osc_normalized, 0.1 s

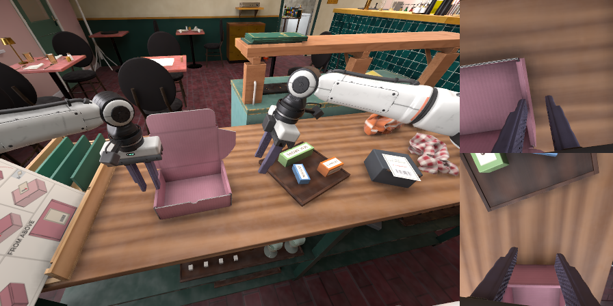R 512 -197 126, 5 25 -97, -99 16 -1, 60. L 523 154 85, 0 1 -100, 0 100 1, 30. Base. Head -12 42. Camera 152 -17 515, 73 -16 -67, -21 -98 0

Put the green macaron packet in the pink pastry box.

[0.075, -0.151, -0.019, -0.049, -0.003, 0.084, 0.06, 0.004, 0.003, -0.028, -0.002, 0.007, 0.000, 0.54, 0.000, 0.000, 0.000, 0.000, 0.000]
